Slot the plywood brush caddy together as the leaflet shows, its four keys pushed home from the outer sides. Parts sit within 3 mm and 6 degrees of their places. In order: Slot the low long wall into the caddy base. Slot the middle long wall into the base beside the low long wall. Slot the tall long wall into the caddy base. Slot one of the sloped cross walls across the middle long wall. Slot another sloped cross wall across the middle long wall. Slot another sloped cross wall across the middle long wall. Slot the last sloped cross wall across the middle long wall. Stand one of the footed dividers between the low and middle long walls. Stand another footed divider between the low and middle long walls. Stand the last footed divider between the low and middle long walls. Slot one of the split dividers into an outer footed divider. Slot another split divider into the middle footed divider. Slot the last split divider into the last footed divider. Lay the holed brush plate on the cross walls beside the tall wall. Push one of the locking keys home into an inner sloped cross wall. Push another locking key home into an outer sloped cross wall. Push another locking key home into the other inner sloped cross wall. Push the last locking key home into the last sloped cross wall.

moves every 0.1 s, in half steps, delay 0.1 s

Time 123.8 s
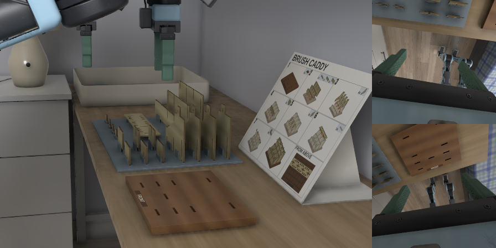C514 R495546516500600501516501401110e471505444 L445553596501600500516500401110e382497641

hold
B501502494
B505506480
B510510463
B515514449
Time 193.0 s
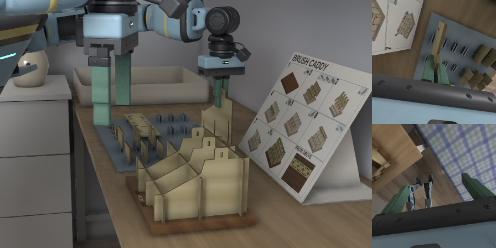C514 R481546432500600501489501401110e429514380 L529579605502600500409502458004e457528635

L477470447500462500500
L477470447500462500500
L477472447501462502500
L477472445500462500500e509478487
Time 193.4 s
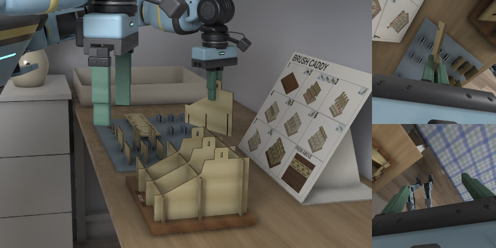C514 R481546432500600501489501401110e429514380 L523573594502600501425502434004e457525634

L477472445500464500500
L476470447498462501500
L477472447498462501500
L477472447500462500500
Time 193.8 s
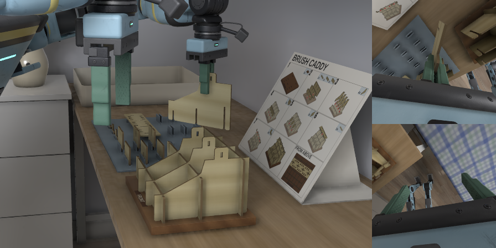C514 R481546432500600501489501401110e429514381 L518566582501600500446501416004e459521632

L477472445500462500500
L477472445500462500500
L477472447500462500500e515476475
L477472447500462500500e511472477
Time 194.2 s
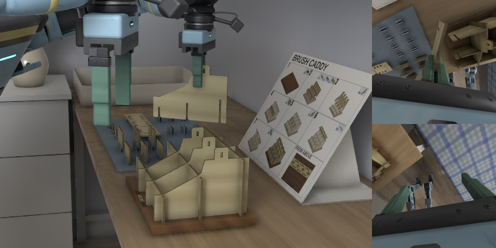C514 R481546432500600501489501401110e429514381 L513561571501600501472501404004e462518628

L477472447498462501500e512474474
L477472447498464501500e512478474
L477472447500464500500e514476469
L479476446500464500500e512476470
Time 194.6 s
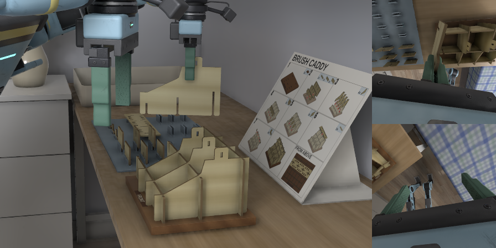C514 R481546432500600501489501401110e429514381 L508554559501600500500500400004e464512622

L482496457500466500500e510486478
L487516473500472500500e508498488
L494528487500480500500e504506498
L498528496500488500500
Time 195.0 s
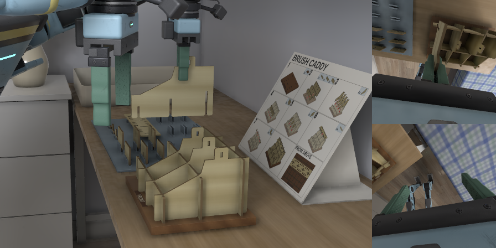C514 R481546432500600501489501401110e429514380 L504555551500600501523501403004e467509617

L500518500
hold
hold
hold
L500506500497500499500
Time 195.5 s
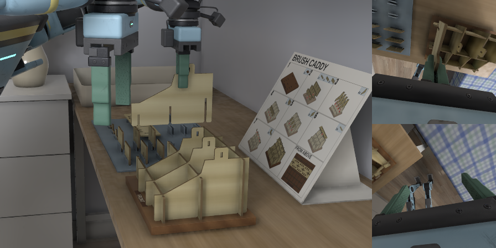C514 R481546432500600501489501401110e429514381 L504558551500600501526501404004e467510617

L500514500
L500518500
L500520500
L500528500
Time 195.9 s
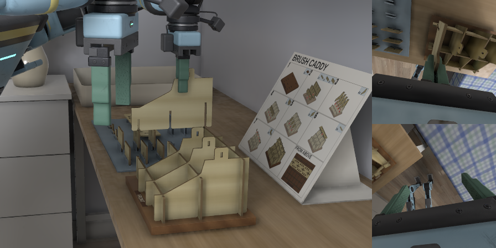C514 R481546432500600501489501401110e429514381 L504561551501600500526499404004e467512618

L500540500
L500548500
L500552500
L500552500e504516503
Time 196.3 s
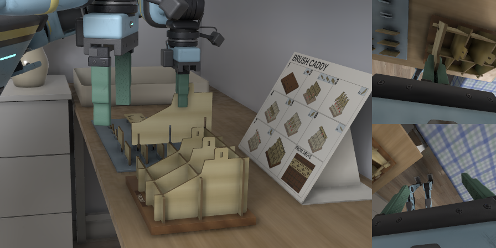C514 R481546432500600501489501401110e429514381 L504571551501600500527500404004e468517619

L500552500
L500552500
L499554498
L501548497499500498500
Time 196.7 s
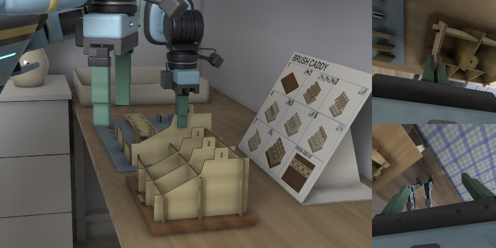C514 R481546432500600501489501401110e429514380 L504582551500600500527500404004e469520619

L499542498
L499526498
hold
hold
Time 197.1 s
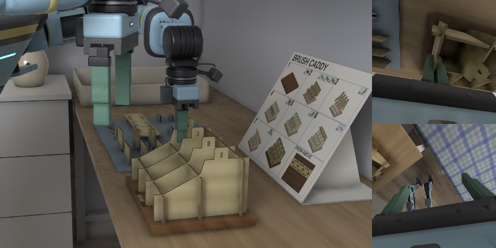C514 R481546432500600501489501401110e429514380 L504588551501600500527499404004e470524619

L500502500500500500519
hold
hold
L500500500
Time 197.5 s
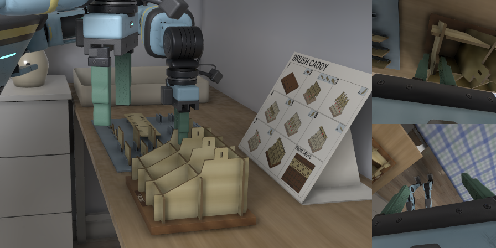C514 R481546432500600501489501401110e429514380 L504589551501600500527499404023e470524619

L500496500
L500472500
L500446500500502500500e494472501
L498424505500514500500e488460503
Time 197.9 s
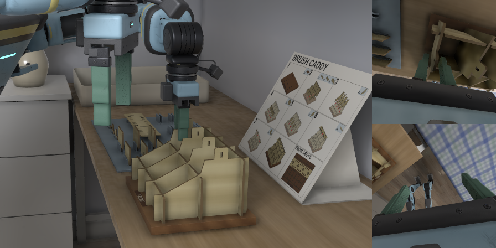C514 R482546432500600501489501401110e429514380 L504585551501600500526499404023e470523619

L492420512500528500496
L480444529500536500500
L467482544500538500500
L463504553500540500500
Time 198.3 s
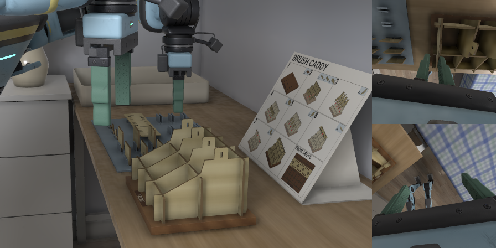C514 R481546432500600501489501401110e429514380 L500572557501600499502499400019e464518625

L461512558501540502500
L459516559501538502500
L458518557500538500500
L458520557500538500500
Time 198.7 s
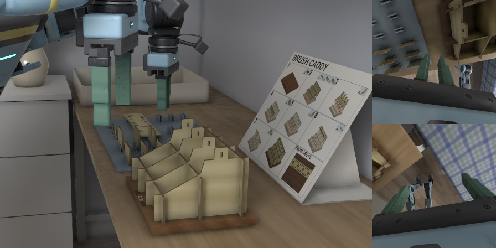C514 R481546432500600501489501401110e429514380 L491575569501600499472500404019e454522637

L459522559501538502500e442520547
L459522559501538502500e439520544
L458522557501538502500e437522540
L458524557501540502500
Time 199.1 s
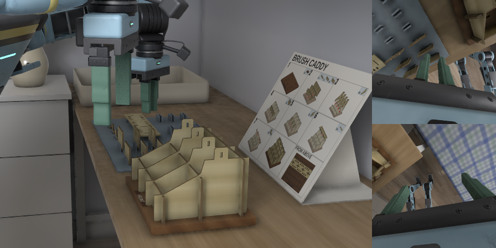C514 R481546432500600501489501401110e429514380 L482580582501600499446500416019e441527647

L459522559500540500500
L459522559500538500500
L459522559500538500500
L458522557501538502500
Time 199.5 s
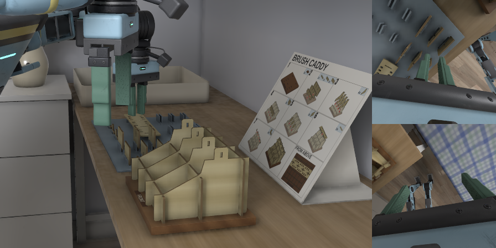C514 R481546432500600501489501401110e429514380 L474585595501600499424500435019e424534654

L460522556501540502500
L463524553500540500500
L466528546500538500500
L478532528501534502500
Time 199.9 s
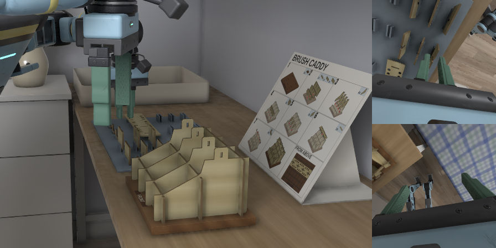C514 R481546432500600501489501401110e429514380 L466589605501600499410500457019e411538657

L492534511501528502500
L499522503500516500500
hold
L500500500
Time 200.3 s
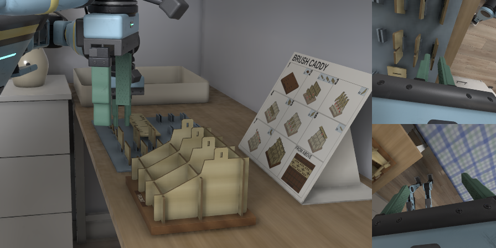C514 R482546432500600501489501401110e429514380 L465595608500600499404500473019e406539657

hold
L500502500
L498516501499498498500e495508498
L499532503e491510500
L499536503
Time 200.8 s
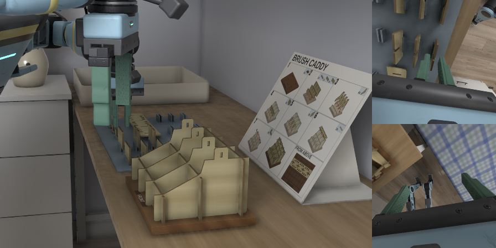C514 R481546432500600501489501401110e429514380 L465596608501600499404500472019e405540657

L500534500501500497500
L500522500
L500506500500500500500
hold
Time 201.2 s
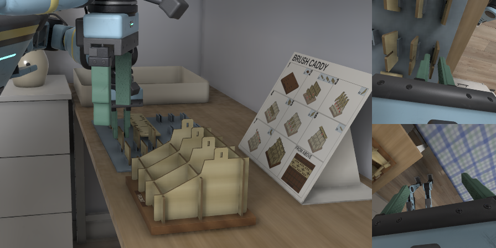C514 R481546432500600501489501401110e429514380 L464603608502600499404502472019e405540657

L500500500500500500482
L500500500
hold
hold
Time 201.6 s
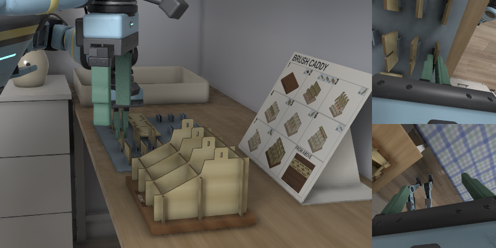C514 R481546432500600501489501401110e429514380 L464603608502600499404501472004e405540657

L500496500
L500472500
L502448495
L511434475
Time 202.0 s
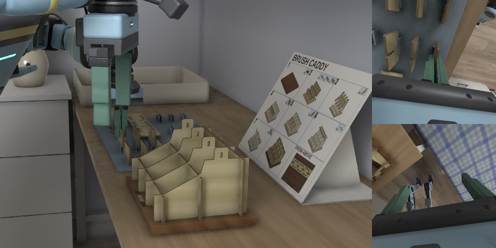C514 R481546432500600501489501401110e429514380 L464599608502600499404501472003e405540657

L519432451
L529444429
L533462414
Re500500500 L536474406e615460468
